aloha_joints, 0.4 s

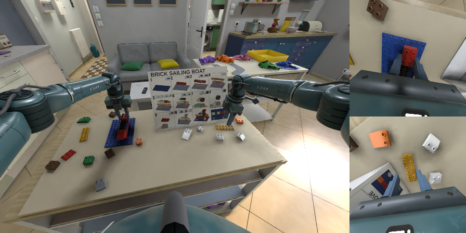R joints 93 30 -112 54 -75 75 -67, 605 -275 68, 0 1 -100, -100 2 0, 45. L joints 88 25 -103 42 -81 79 26, 628 272 67, 0 0 -100, 16 -99 0, 30. Torso joints 346. Base. Head 0 40. Camera 114 0 504, 76 0 -64, 0 -100 0
[1.538, 0.428, -1.800, 0.736, -1.408, 1.386, 0.458, 0.27, 1.624, 0.521, -1.958, 0.942, -1.303, 1.309, -1.176, 0.41, 0.346, 0.000, 0.000, 0.000, 0.000, 0.700]

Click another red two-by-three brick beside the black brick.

[1.530, 0.450, -1.804, 0.781, -1.415, 1.368, 0.482, 0.00, 1.624, 0.521, -1.958, 0.942, -1.303, 1.309, -1.176, 0.41, 0.346, 0.000, 0.000, 0.000, -0.001, 0.702]
